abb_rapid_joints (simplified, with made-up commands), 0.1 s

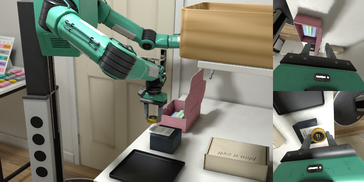R joints 71 42 -106 112 65 -70 7, 463 -170 140, -1 0 -100, -94 35 1, 53. L joints 54 21 -30 48 71 -101 -99, 717 248 217, -20 -53 -82, 94 -33 -1, 50. Torso joints 830. Base. Camera 546 -1505 749, -11 93 -34, 99 12 1
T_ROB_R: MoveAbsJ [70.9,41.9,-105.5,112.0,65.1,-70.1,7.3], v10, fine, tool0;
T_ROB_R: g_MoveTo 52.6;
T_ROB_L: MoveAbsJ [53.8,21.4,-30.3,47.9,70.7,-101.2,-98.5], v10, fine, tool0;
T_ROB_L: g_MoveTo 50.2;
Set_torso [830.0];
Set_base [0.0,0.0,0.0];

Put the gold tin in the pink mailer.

T_ROB_R: MoveAbsJ [71.1,34.4,-104.8,107.2,66.4,-71.0,9.5], v400, fine, tool0;
T_ROB_R: g_MoveTo 46.6;
T_ROB_L: MoveAbsJ [53.8,21.3,-30.3,47.7,70.7,-101.1,-98.7], v10, fine, tool0;
Set_torso [831.3];
